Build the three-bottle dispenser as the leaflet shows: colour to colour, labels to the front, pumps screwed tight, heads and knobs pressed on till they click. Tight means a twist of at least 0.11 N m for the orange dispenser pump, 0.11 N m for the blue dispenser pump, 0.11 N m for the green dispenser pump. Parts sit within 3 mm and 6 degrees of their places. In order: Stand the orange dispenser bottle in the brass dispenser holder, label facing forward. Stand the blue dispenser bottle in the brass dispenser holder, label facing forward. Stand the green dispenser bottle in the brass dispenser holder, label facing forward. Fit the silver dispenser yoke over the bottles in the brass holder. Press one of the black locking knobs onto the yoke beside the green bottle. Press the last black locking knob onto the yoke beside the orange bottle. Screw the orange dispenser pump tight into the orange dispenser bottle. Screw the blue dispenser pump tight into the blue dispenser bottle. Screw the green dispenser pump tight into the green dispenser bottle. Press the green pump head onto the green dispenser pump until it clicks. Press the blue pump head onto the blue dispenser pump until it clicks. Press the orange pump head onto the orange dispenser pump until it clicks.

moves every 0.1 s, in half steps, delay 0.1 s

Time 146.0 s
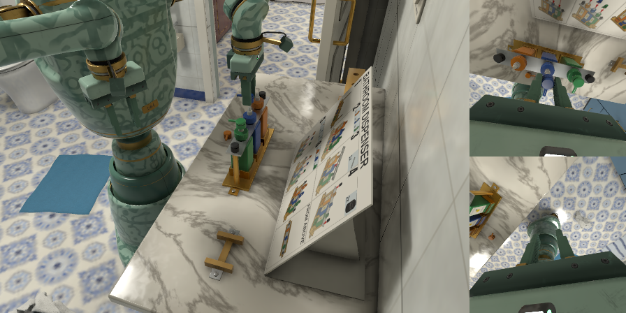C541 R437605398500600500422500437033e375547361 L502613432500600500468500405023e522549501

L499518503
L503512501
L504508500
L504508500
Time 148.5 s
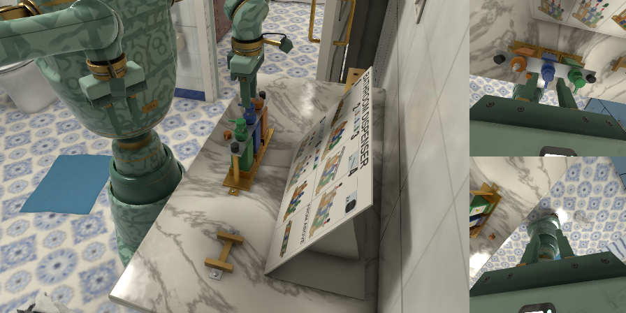C541 R437605398500600500422500437033e375547361 L500609434500600500452500412037e523548503

L476496536506598504500
L474510537508610503500
L474518537508614503500
L478522535507614501500e509548505
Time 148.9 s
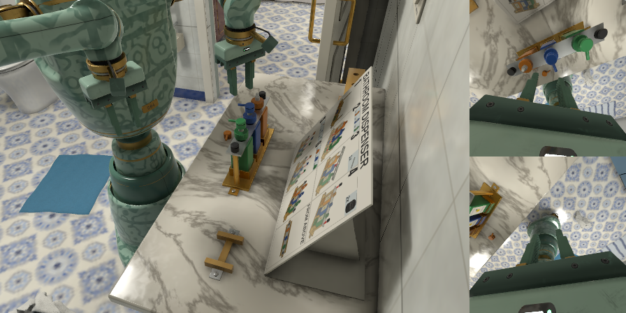C541 R437605398500600500422500437033e375547361 L496610440499600504407500463037e525555505

L479526533506612500500e508554503
L481530532508612499500e504552498
L482532529509612496500e502550499
L485532526507610495500e501554502
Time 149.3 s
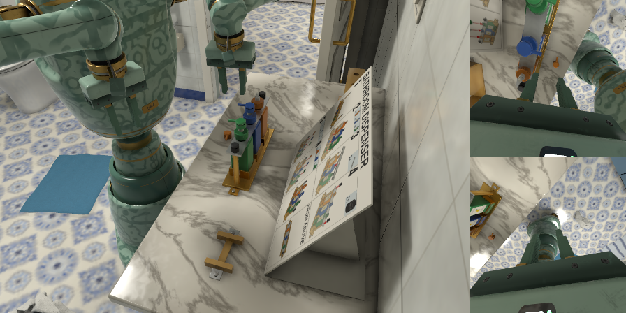C541 R437605398500600500422500437033e374547361 L492616447504600507410500545037e526566506

L486538523507612495500e500562504
L489540520505612496500e494568507
L489542515504612494500e493576514
L490544513501610493500e487586521
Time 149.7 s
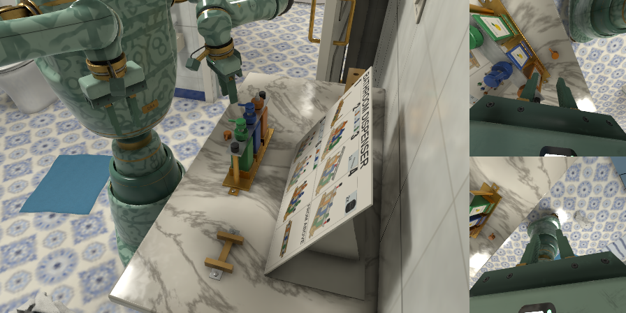C541 R437605398500600500422500437033e374547361 L489624452512599503474500597037e526581508

L489546511501612493500e482596529
L492544508500612494500e479588539
L491548504498614494500e469594550
L493550503498606494500e455602553
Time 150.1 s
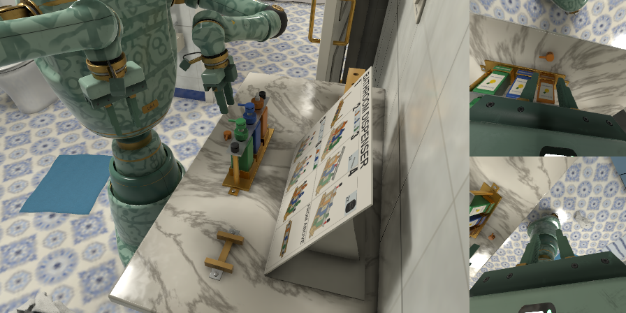C541 R437605398500600500422500437033e374547361 L487635454513598489563500578037e521601516

L494552502498592494500
L496548502497564497500
L498536501497532499500
L498522501
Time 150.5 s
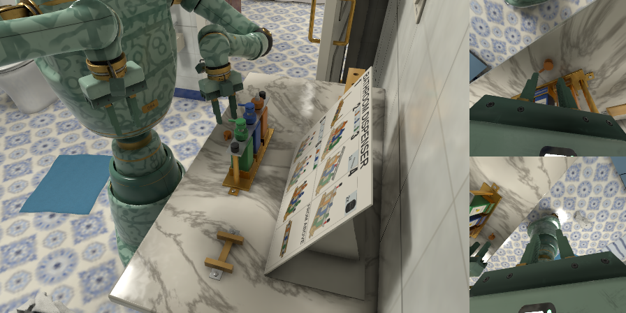C541 R437605398500600500422500437033e374547361 L486645454508598481592500538037e511617525

hold
L500500500500500500500
hold
hold
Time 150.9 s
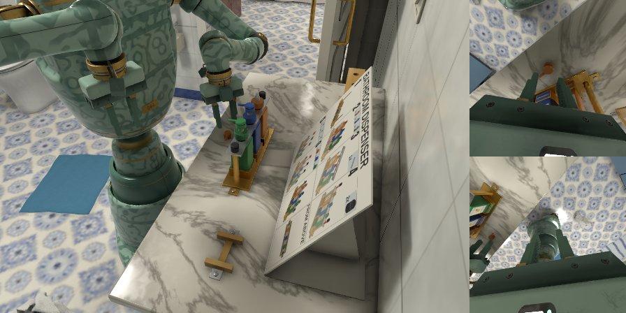C541 R437605398500600500422500437033e375547361 L486646454508598481593500538037e510618526

hold
L496524502500500500509
L496546502500502500500e465540519
L497546503e463538520
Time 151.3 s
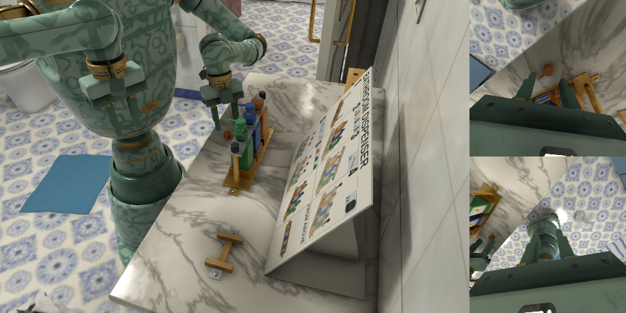C541 R437605398500600500422500437033e375547361 L486651454507598481593500537046e507622528

L499534503
L500522500
L500514500
hold
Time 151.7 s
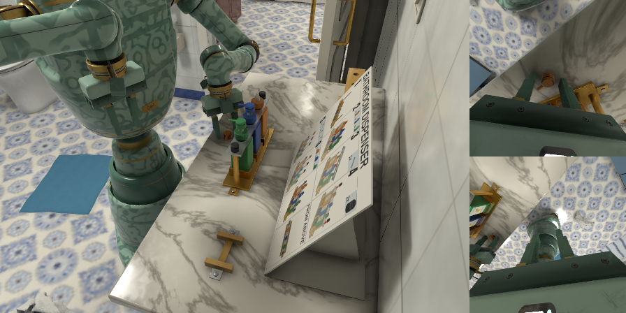C541 R437605398500600500422500437033e375547361 L486656454507598481593500537046e503626530

hold
hold
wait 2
L498500501500500500460
L498500501500500500460
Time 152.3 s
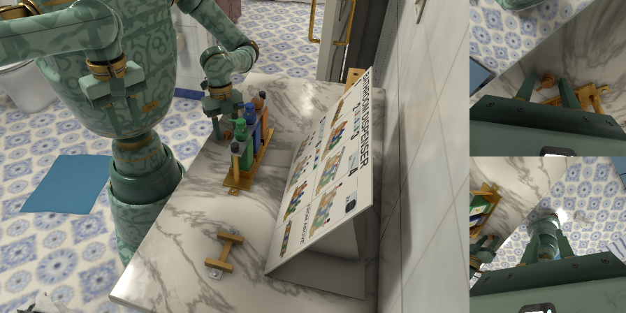C541 R437605398500600500422500437033e375547361 L486656454507598481593500537044e503626530

L500498500500500500460
L500498500500500500490
L500484500500500500490
L498458501500500500490
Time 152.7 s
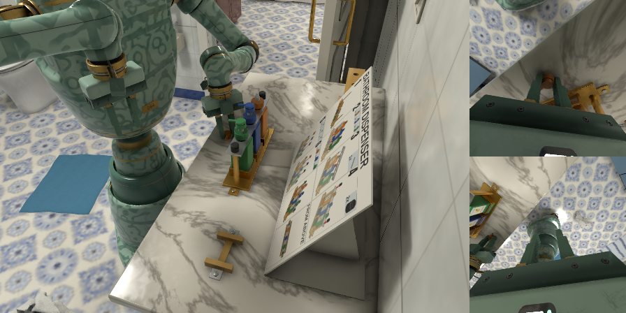C541 R437605398500600500422500437033e375547361 L485655454507598481593500537023e503625529

L502428499500520500500
L503404497500556500500e552444474
L507394495503586501500e549438473
L515394494503604501500e547434472
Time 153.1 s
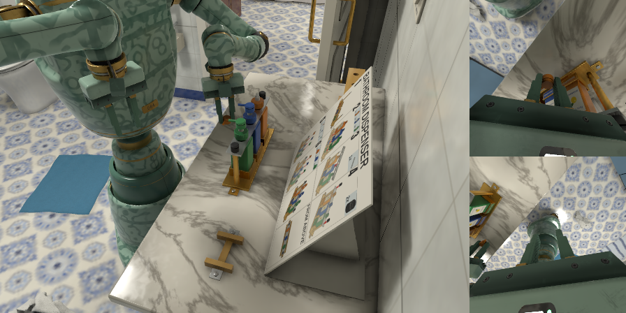C541 R437605398500600500422500437033e375547361 L486637454501598479600500501023e513614524

L525400492503610501500e549424477
L537406491501610502500e548414480
L551412487501610502500
L561426485500610500500
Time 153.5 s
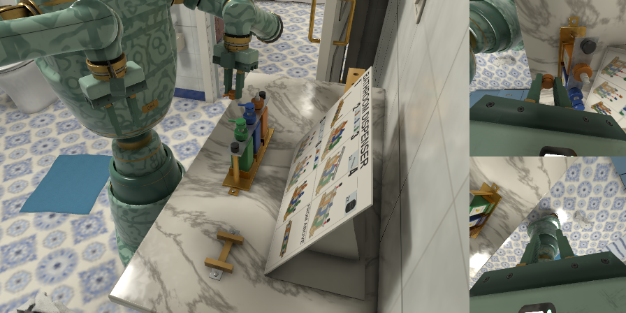C541 R437605398500600500422500437033e375547361 L496615451484598488561500421023e523598519

L563448485500596500500
L558474484500572500500
L543496489500544500500
L520512496499518498500
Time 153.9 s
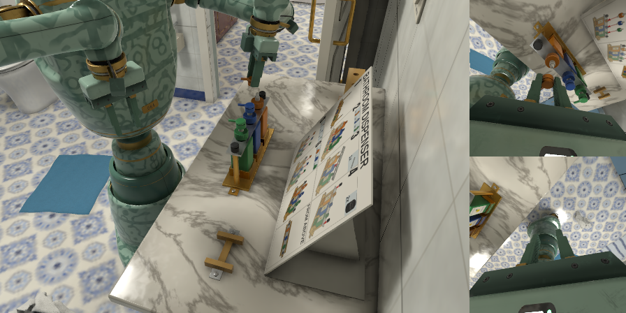C541 R437605398500600500422500437033e375547361 L507610448479598496520500402023e524591514

L504516500
hold
hold
L498500501
hold
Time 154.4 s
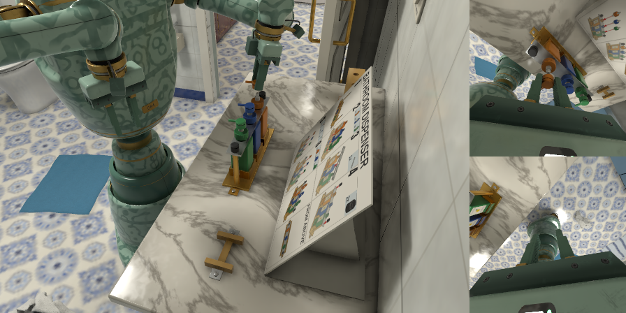C541 R437605398500600500422500437033e375547361 L507612448480598496519500402023e523593513

hold
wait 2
L500508500
L500516500500502500500
L500516500
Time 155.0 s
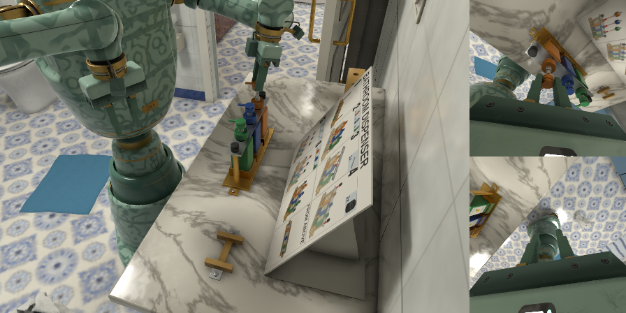C541 R437605398500600500422500437033e375547361 L507614448480598496518500402023e523595513

L500512500
L501510502
L503508501
L501510502
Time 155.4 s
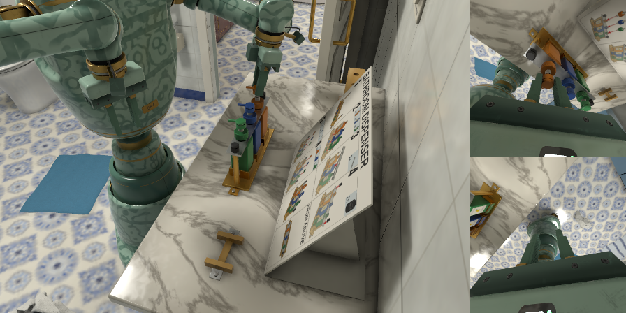C541 R437605398500600500422500437033e375547361 L508616448480598496518500402023e522598514

L498516501
L498520501
L498522501
L498520501502500499500
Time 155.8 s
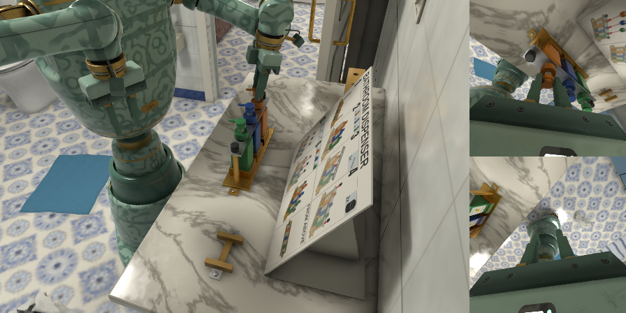C541 R437605398500600500422500437033e375547361 L507618448480598496518499402023e521600514

L498512501
L498504501
L500498500
hold
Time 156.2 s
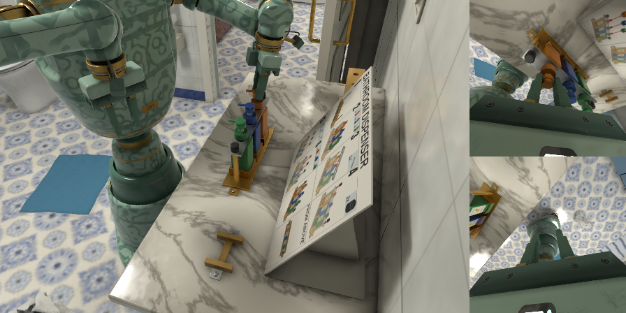C541 R437605398500600500422500437033e375547361 L508618448480598496518500402023e521600513

L499498503
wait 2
L500498500
hold
L500498500500500500514
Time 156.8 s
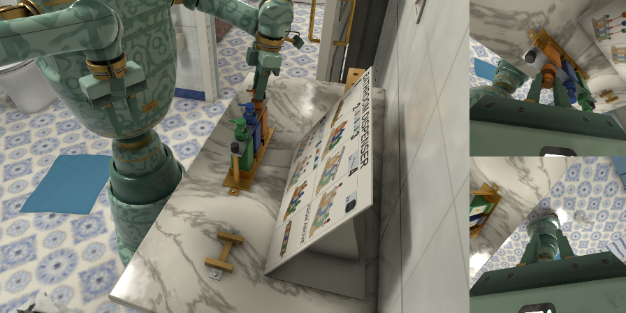C541 R437605398500600500422500437033e375547361 L508618448480598496518500402023e521599514

hold
hold
hold
L498494501
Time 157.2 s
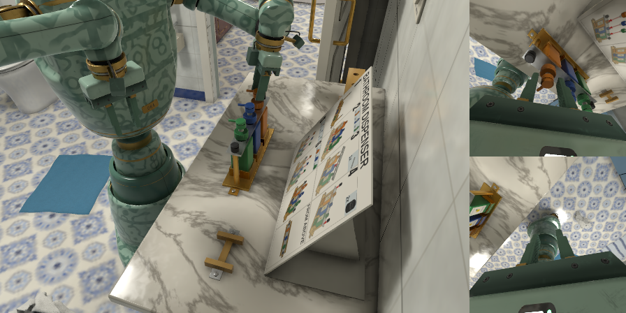C541 R437605398500600500422500437033e375547361 L508618448480598496518500402037e521599514

L498472501
L498444501
L495414498500500496500
L488394496502500490500
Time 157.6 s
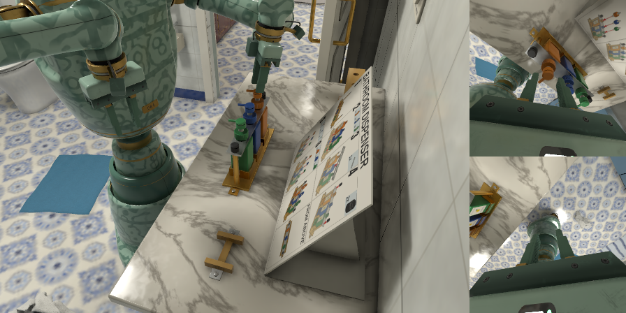C541 R437605398500600500422500437033e375547361 L507607448481598497518500402037e525589512

L475404493503500481500
L469428489504500474500e506392472
L474456489503500477500e500418478
L484474494502500484500e496452484
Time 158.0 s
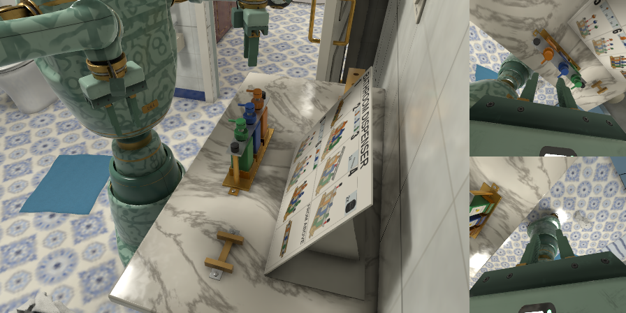C541 R437605398500600500422500437033e375547361 L502591446498600500518500402037e527567508

L493490499
hold
hold
hold
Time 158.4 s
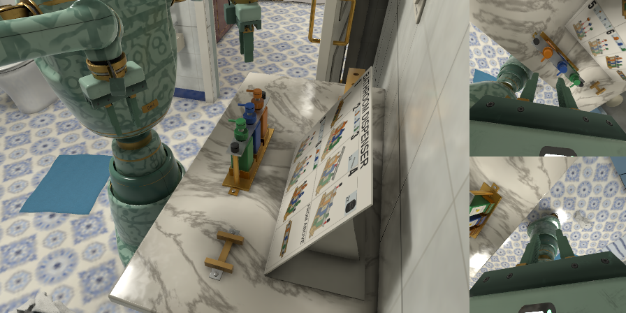C541 R437605398500600500422500437033e375547361 L501590446500600500518500402037e526565507

hold
L498498501
hold
hold
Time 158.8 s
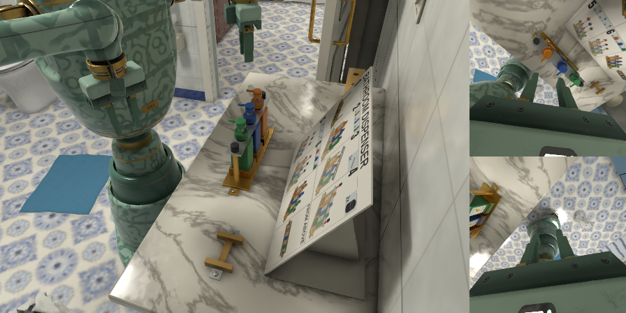C541 R437605398500600500422500437033e375547361 L501590446500600500518500402037e526565507

hold
hold
hold
hold
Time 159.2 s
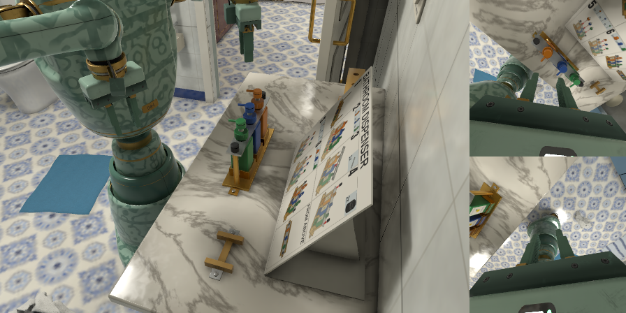C541 R437605398500600500422500437033e375547361 L501590446500600500518500402037e526565507

done
